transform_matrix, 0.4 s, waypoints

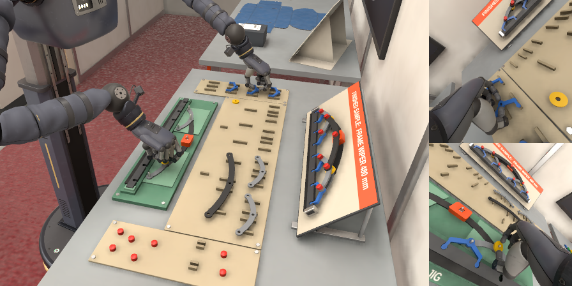R 411 -126 23, 7 -2 -100, 98 20 6, 9, tips 18 30 107, 18 63 108, 6 45 62, -10 43 56, -22 42 51. L 480 417 8, 0 0 -100, -100 -3 0, 7, tips 17 -31 106, 18 -62 108, 7 -43 74, -10 -40 66, -22 -39 60. Camera 865 -791 658, -34 74 -58, 90 43 2
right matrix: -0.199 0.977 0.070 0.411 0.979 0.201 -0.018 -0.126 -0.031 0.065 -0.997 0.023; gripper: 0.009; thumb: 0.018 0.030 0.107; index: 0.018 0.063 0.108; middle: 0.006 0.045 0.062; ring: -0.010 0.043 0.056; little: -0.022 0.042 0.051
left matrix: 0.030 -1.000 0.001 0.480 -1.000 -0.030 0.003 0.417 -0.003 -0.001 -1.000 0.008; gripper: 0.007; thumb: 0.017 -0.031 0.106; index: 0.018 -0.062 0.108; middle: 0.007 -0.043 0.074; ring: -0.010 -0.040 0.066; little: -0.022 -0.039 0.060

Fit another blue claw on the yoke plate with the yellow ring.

right matrix: -0.199 0.977 0.070 0.411 0.979 0.201 -0.018 -0.126 -0.031 0.065 -0.997 0.016; gripper: 0.000; thumb: 0.017 0.034 0.104; index: 0.019 0.056 0.105
left matrix: 0.030 -1.000 0.002 0.480 -1.000 -0.030 0.003 0.417 -0.003 -0.002 -1.000 0.007; gripper: 0.004; thumb: 0.018 -0.031 0.106; index: 0.018 -0.059 0.108; middle: 0.006 -0.043 0.073
